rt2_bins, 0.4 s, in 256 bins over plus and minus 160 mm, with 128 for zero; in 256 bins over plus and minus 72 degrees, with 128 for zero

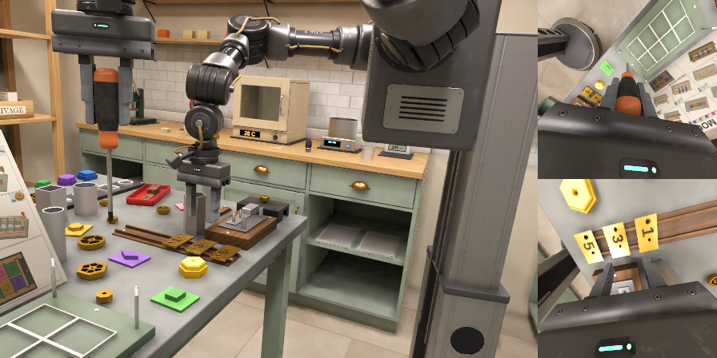R 459 51 83, -1 0 -100, 98 -20 -1, 49. L 460 400 329, 0 0 -100, 93 37 0, 29. Base. Camera 149 869 388, 19 -95 -24, -97 -21 7

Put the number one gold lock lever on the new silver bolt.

0 161 140 94 128 128 128 142 128 128 128 128 128 128 255 128 128 128
